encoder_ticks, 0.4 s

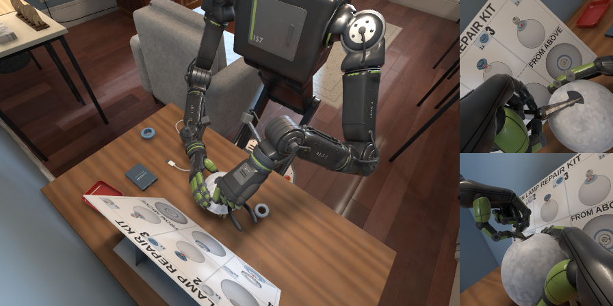R joints 15 10 -39 83 -62 21 141, 468 107 87, 0 97 -25, 91 10 41, 96, tips -3 -6 121, 23 123 115, 4 123 122, -14 119 117, -29 108 99. L joints 34 30 -28 113 34 -87 18, 505 161 142, 5 1 -100, -94 35 -4, 4, tips 16 -33 106, 18 -61 108, 6 -45 63, -10 -43 56, -22 -42 51. Torso joints 406. Base. Camera 737 298 699, -50 -33 -80, -60 80 5
2222,2167,1606,2994,1348,2284,3654,96,-3,-6,121,23,123,115,4,123,122,-14,119,117,-29,108,99,2432,2392,1731,3339,2431,1057,2257,4,16,-33,106,18,-61,108,6,-45,63,-10,-43,56,-22,-42,51,406,0,0,2048

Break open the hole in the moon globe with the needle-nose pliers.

2221,2165,1606,2991,1347,2282,3653,96,-5,13,124,22,119,117,3,116,125,-13,113,120,-29,109,99,2481,2381,1629,3390,2277,984,2262,0,18,-50,95,22,-42,97,6,-45,63,-10,-43,55,-21,-41,51,406,0,0,2048
